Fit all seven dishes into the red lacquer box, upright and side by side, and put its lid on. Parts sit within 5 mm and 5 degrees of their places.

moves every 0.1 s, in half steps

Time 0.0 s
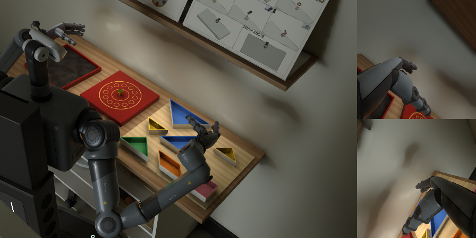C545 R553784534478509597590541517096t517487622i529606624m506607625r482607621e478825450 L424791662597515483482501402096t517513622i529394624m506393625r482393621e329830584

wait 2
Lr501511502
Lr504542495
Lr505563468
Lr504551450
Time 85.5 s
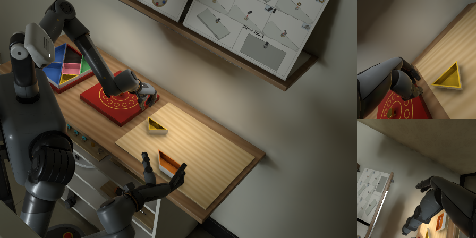C545 R515750455513487598595530491096t517487622i529606623m506607625r482607621e420812409 L505829596499600506427503432017t517470623i525436624m506436624r487459567e418739618

L560518440496488491500
L545518456497490493500
L525514474e538512482
L512512488499498498500e520506490
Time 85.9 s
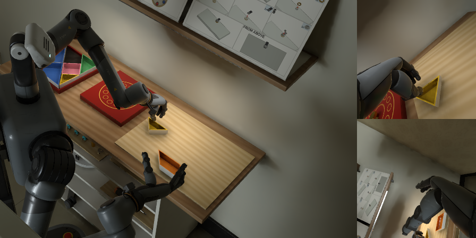C545 R515750455513487598595530491096t517487622i529606623m506607625r482607621e420812409 L515833586503600503433505426017t517470623i525436624m506437624r487459567e431745614

L505506496
hold
hold
hold
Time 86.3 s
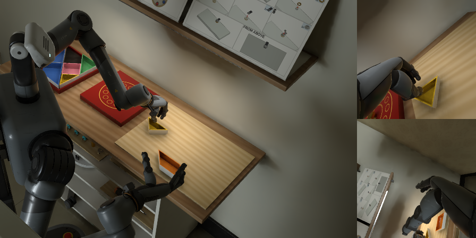C545 R515750455513486598595530491096t517487622i529606623m506607625r482607621e419811409 L516834585503600503433505426017t517470623i525436624m506437624r487459567e432746613

L501504502
L499512503
L500522504
L500528504
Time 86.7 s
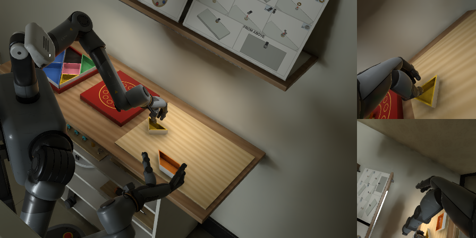C545 R515750455513486598595530491096t517487622i529606623m506607625r482607621e419811409 L516837586503600503433505426017t517470623i525436624m506437624r487459567e432747613

L499532503
L498530501
L501520502
L500514500
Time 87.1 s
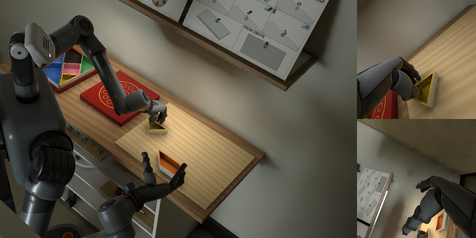C545 R515750455513487598595530491096t517487622i529606623m506607625r482607621e419811409 L516843586503600503433505426017t517470623i525436624m506437624r487459567e433751613

hold
L500500500502500499500
hold
L500500500
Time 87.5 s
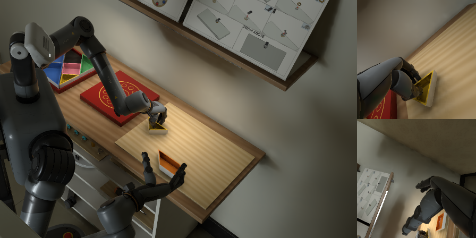C545 R515750455513486598595530491096t517487622i529606623m506607625r482607621e419811409 L516844586504600504433506426017t517470623i525436624m506437624r487459567e433751612

hold
hold
hold
L501500502
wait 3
Lt500496500i500504500m500504500
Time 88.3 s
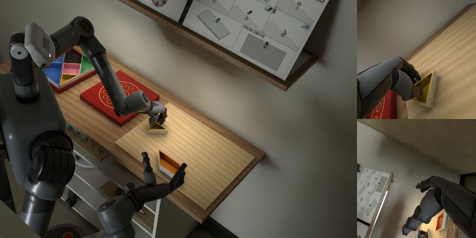C545 R515750455513486598595530491096t517487622i529606623m506607625r482607621e419811409 L516844586504600504433505426017t517470623i525436624m506437624r487459567e433752612

hold
Lt500496500i500505500m500504500
Lt500496500i500505500m500504500
Lt500496500i500505500m500504500
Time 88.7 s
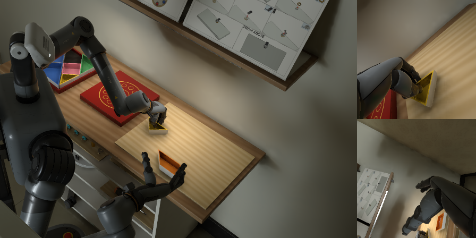C545 R515750455513486598595530491096t517487622i529606623m506607625r482607621e419811409 L516844586504600504433505426006t517465623i524442625m506442624r487459567e433752612

Lt500496500i500505500m500505500
Lt500496500i500505500m500505500
Lt500501500m500505500
Lt501486495i499507497m500505497r500500499
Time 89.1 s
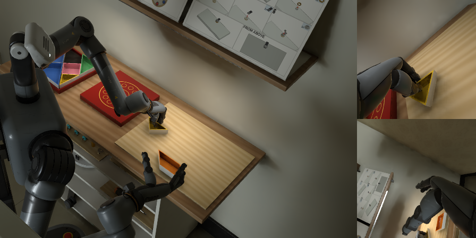C545 R515750455513486598595530491096t517487622i529606623m506607625r482607621e419811409 L516843587504600504433506426001t517464624i524446625m506447625r487459567e433751612

Lt504471486i499514493m500511492r500500497
Lt506460477i498519490m500516489
Lt506462478r500500497
L498496501i498520490m500517490r500500497
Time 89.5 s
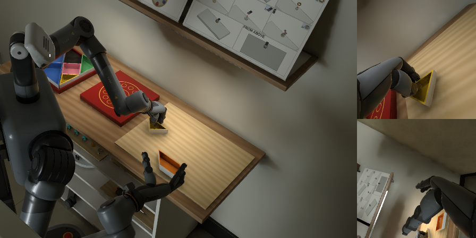C545 R515750455513486598595530491096t517487622i529606623m506607625r482607621e419811409 L516844586504600504433505426000t516460622i524447624m506447623r487459563e433752612

L498490501t507464479r500500497
L500480500r500500497e496480502
L501468497
L496458502r500499497
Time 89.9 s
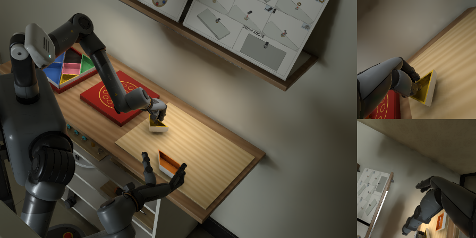C545 R515750455513486598595530491096t517487622i529606623m506607625r482607621e420812409 L516838586504600504433506426000t516460622i524447624m506447623r487459560e433749613

L488452512
L475450526
L459454540r500499499
L443464556e424466523
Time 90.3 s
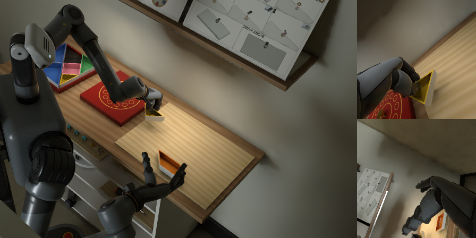C545 R515750455513486598595530492096t517487622i529606623m506607625r482607621e420812409 L509828593504600504433506426000t516460622i524447624m506447623r487458557e424742617

L428474572e403464524
L419480581e390470520
L414486585e383476510
L413488586498502501500e386478497
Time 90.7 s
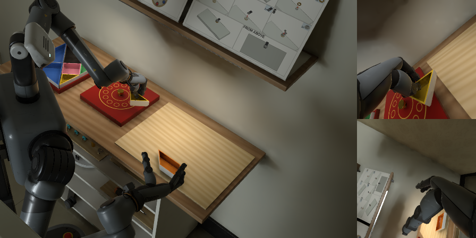C545 R515750455513486598595530492096t517487622i529606623m506607625r482607621e419811409 L492825611504600504433506426000t516460622i524447624m506447623r486458557e401736620

L413490586
L411492587
L411496587
L412496589
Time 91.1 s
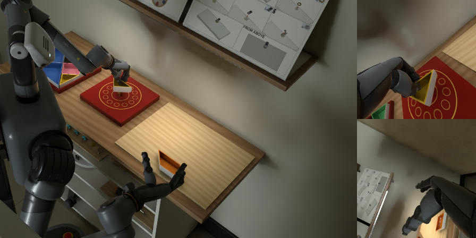C545 R515750455513486598595530492096t517487622i529606623m506607625r482607621e419811409 L472823629504600503432505427000t516460622i524447624m506447623r486458557e377731616

L412498589
L413500586
L411500587501502502500e443490465
L413502586e454494469
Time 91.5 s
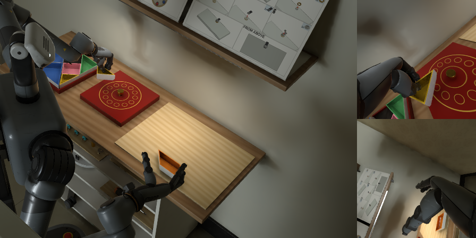C545 R515750455513486598595530491096t517487622i529606623m506607625r482607621e419811409 L453823649504600504431505428000t516460622i524447624m506447623r486458557e362728608

L414504588
L412506589
L412506589500500500500
L413510586
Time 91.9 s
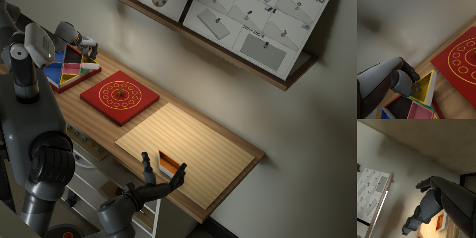C545 R515750455513487598595530491096t517487622i529606623m506607625r482607621e420812409 L434824667504600503431505428000t516460622i524447624m506447624r486458557e357726604

L413512586500500500500
L419514581
L428518572t508464480i498521489r500499499
L443518556
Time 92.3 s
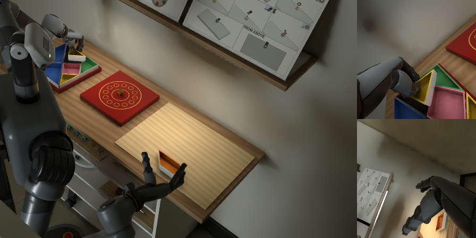C545 R515750455513487598595530491096t517487622i529606623m506607625r482607621e420812409 L417828684504600503431505428000t517460622i524447624m506447623r486457557e360726606

L458516542500500500500
L473514526
L486510513
L495506504
